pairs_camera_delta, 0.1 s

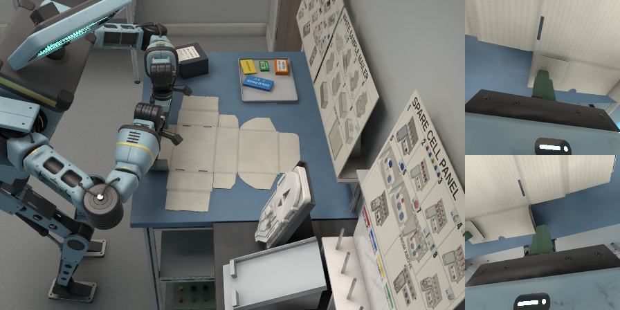R -248 24 1719, -3 66 75, -4 75 -66, 0. L -237 -104 1908, -2 78 62, -3 62 -78, 0. Base. Camera 1318, 3 -70 -72

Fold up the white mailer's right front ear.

R: position x=+2 y=-18 z=+32 rotation rx=+3.6 ry=+0.1 rz=+0.1 grip=+1 | L: position x=-1 y=+8 z=+6 rotation rx=-0.1 ry=-0.2 rz=+0.2 | base forward=+0 left=+0 turn_left=+0.0
